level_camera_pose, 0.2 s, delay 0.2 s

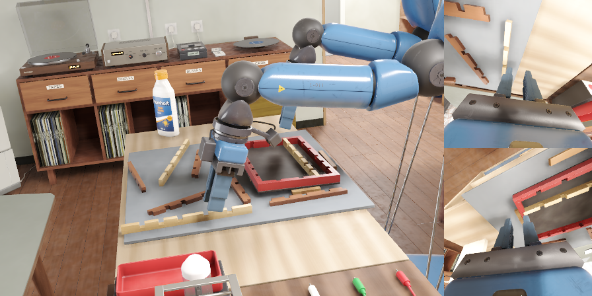R 125 432 1237, -28 96 -5, -6 -7 -100, 24. L -51 436 846, -31 95 -6, 21 1 -98, 25. Base. Camera 499, -3 37 93, 100 8 0
R531608559472596495494493400024 L487609462469595494521501402025 B500500500

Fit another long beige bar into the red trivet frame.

R531608561471595496501496400024 L475611467462592493519500402025
